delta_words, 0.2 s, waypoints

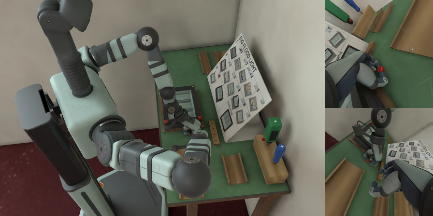R 63 977 600, 0 100 0, 19 0 98, 16, tips 14 19 91, 14 59 92, 6 36 62, -8 34 55. L 54 1091 728, 1 100 -1, -96 1 27, 7, tips 14 -24 91, 15 -52 92, 5 -36 62, -8 -34 55. Base. Camera 1869, -6 77 64, 100 8 0

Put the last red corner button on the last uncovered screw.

R right 0 close 1t500500500i500500500m500500499r500500500 L right 0 close 1t500501500i500501500m500500499r500500500 B500500500
